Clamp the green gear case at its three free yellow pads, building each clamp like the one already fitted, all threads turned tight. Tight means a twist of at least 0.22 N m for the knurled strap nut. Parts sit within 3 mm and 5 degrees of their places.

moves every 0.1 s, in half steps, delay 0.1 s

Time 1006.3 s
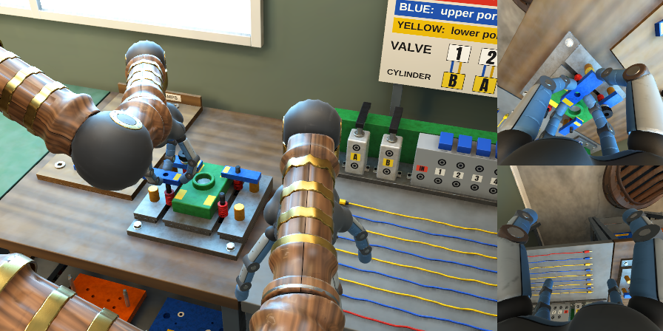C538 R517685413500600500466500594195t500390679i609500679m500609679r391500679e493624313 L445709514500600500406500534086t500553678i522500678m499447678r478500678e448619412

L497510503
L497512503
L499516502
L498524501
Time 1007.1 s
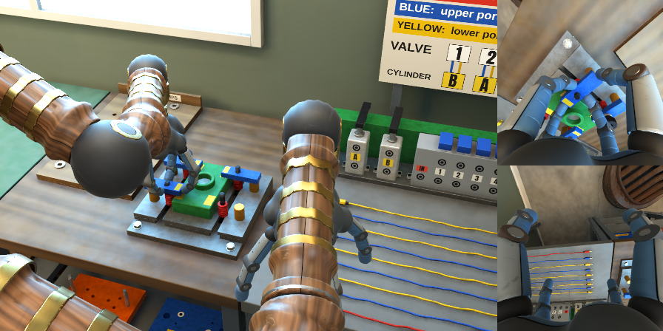C538 R517685413500600500466500594195t500390679i609500679m500609679r391500679e493624312 L445717514500600500406500533086t500553678i522500678m500448678r479500678e447624413

hold
hold
L498496501t500484495i480500489m500521494r518500490
Lt500504500i504500500m500494500r496500500
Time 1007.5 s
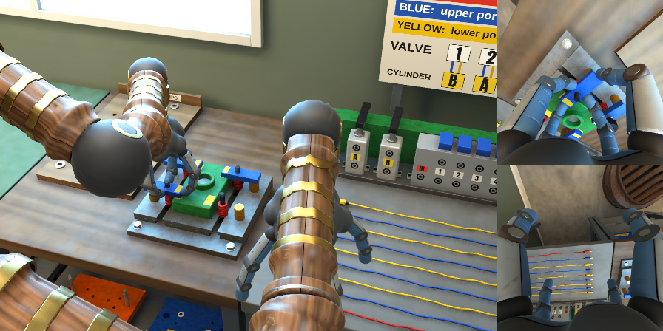C538 R517685413500600500466500594195t500390679i609500679m500609679r391500679e493624312 L445719514500600500406500533086t500553678i522500678m500448678r479500678e447624413

Lt500506500
Lt500507500i504500500r496500500
Lt500503500i504500500m500496500r496500500
L498502501t500499500m500499500
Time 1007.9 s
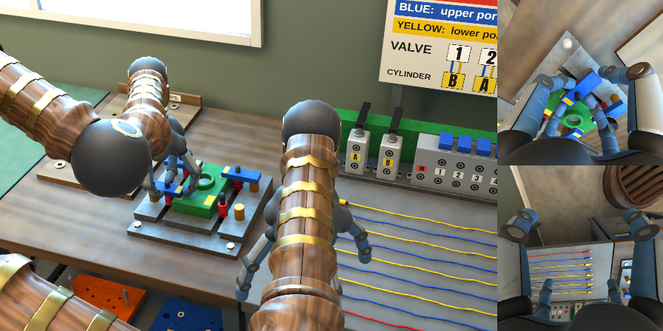C538 R517685413500600500466500594195t500390679i609500679m500609679r391500679e493624312 L445718514500600500406500533098t500559678i526500678m500442678r475500678e447624413

Li501500500m500501500r499500500
Lm500501501r500500501
hold
Li499500501
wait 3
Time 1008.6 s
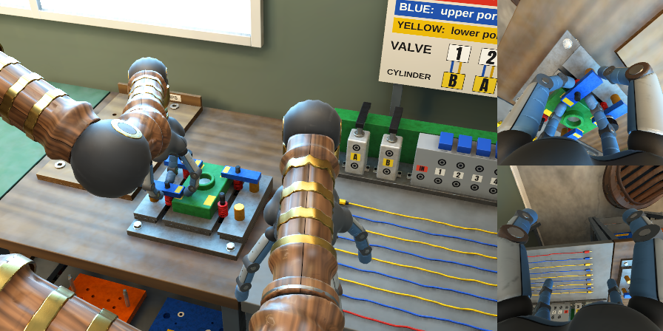C538 R517685413500600500466500594195t500390679i609500679m500609679r391500679e493624312 L445718514500600500406500533096t500558678i527500679m499442679r473500679e447624413

hold
hold
L497500503
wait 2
Lm501501500
hold
L496498501
L494486502
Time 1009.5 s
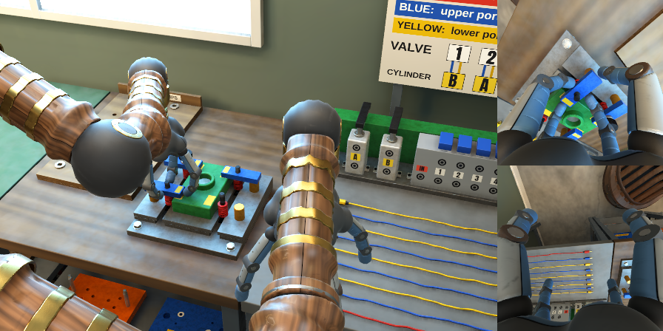C538 R517685413500600500466500594195t500390679i609500679m500609679r391500679e493624312 L445718514500600500406500533096t500558678i527500679m500443679r473500679e447624413

L491472505500498500500
L472458520500486500500
L450456536500470500500
L437476544500444500500e538474558
